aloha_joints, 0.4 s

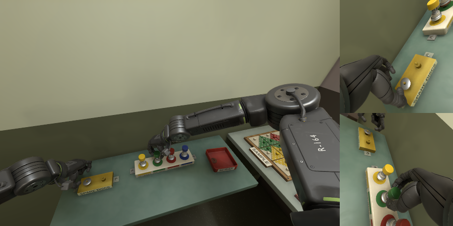R joints 106 37 -122 109 72 -34 38, 516 -72 844, -2 -2 -100, 72 69 -3, 31, tips 14 17 104, 20 61 106, 5 62 105, -8 35 50, -18 34 45. L joints 84 65 -101 116 56 -46 42, 504 218 817, 0 0 -100, -92 40 0, 23, tips 13 -14 90, 14 -64 92, 5 -37 62, -8 -34 55, -18 -33 50. Torso joints 629. Base. Camera 139 -22 1317, 80 -22 -56, -27 -96 0
[1.470, 1.131, -1.764, 2.033, 0.976, -0.801, 0.731, 0.29, 0.013, -0.014, 0.090, 0.014, -0.064, 0.092, 0.005, -0.037, 0.062, -0.008, -0.034, 0.055, -0.018, -0.033, 0.050, 1.850, 0.653, -2.135, 1.895, 1.259, -0.586, 0.669, 0.39, 0.014, 0.017, 0.104, 0.020, 0.061, 0.106, 0.005, 0.062, 0.105, -0.008, 0.035, 0.050, -0.018, 0.034, 0.045, 0.629, 0.000, 0.000, 0.000]

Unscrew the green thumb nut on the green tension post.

[1.472, 1.132, -1.763, 2.033, 0.979, -0.802, 0.729, 0.30, 0.013, -0.014, 0.091, 0.013, -0.064, 0.092, 0.005, -0.037, 0.062, -0.008, -0.034, 0.055, -0.018, -0.033, 0.050, 1.781, 0.474, -2.021, 1.948, 0.948, -1.285, 1.847, 0.39, 0.013, 0.017, 0.104, 0.020, 0.061, 0.106, 0.005, 0.062, 0.105, -0.008, 0.034, 0.055, -0.018, 0.033, 0.048, 0.628, 0.000, 0.000, 0.000]
